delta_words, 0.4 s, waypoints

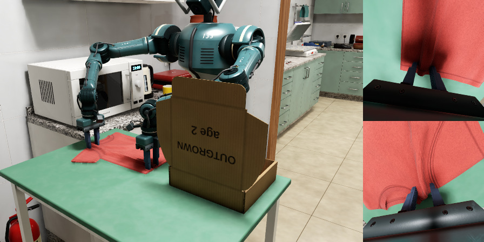R -379 514 1235, 0 100 0, -59 0 -81, 32. L -111 514 1042, 0 100 0, 60 0 80, 33. Base. Camera 528, 0 32 95, 100 0 0

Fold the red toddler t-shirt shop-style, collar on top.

R right 3 down 3 away 5 tipaway 0 close 5 L right 4 down 4 away 3 tipaway 0 close 6 B500500500
